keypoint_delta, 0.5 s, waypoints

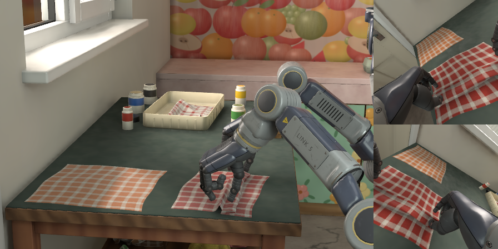R 120 469 1372, -2 99 -12, -96 2 28, 11, tips 15 29 125, 15 65 126, 6 44 74, -10 40 66, -21 39 59. L 71 469 1183, 5 99 12, 98 -3 -21, 12, tips 15 -28 124, 15 -66 125, 6 -43 74, -10 -40 66, -21 -39 60. Base. Camera 1278, 0 26 97, 100 0 0

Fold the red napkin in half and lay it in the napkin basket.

R500511499t500500500i500500500m500500500r500500500l499500500 L500510500504500500495501501t500500500i500501500m500500500r500500499l499500500 B500500500
